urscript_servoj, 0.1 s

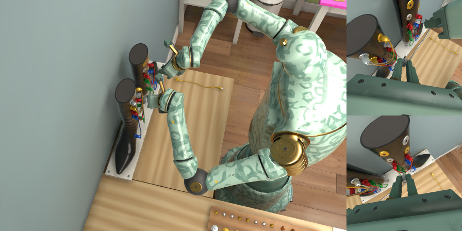R joints 113 19 -102 100 101 -105 134, 561 -85 314, 56 -19 -81, -33 -94 0, 14. L joints 69 24 -42 104 98 -112 28, 549 67 324, 40 -45 -80, -88 -44 -19, 12. Torso joints 340. Base. Camera 348 730 1459, 9 -47 -88, -97 -22 2
servoj([1.9707, 0.3355, -1.7787, 1.7388, 1.7675, -1.8382, 2.3389]) # right
rq_move(222) # right
servoj([1.1980, 0.4209, -0.7280, 1.8196, 1.7047, -1.9626, 0.4924]) # left
rq_move(226) # left
set_torso([0.340])
set_base([0.000, 0.000, 0.0000])

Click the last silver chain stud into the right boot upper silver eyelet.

servoj([1.9737, 0.3143, -1.7926, 1.6961, 1.7782, -1.8492, 2.3767]) # right
rq_move(254) # right
servoj([1.2830, 0.4399, -0.7514, 1.7592, 1.8011, -1.9879, 0.7364]) # left
rq_move(255) # left
set_base([0.000, 0.000, -0.0002])
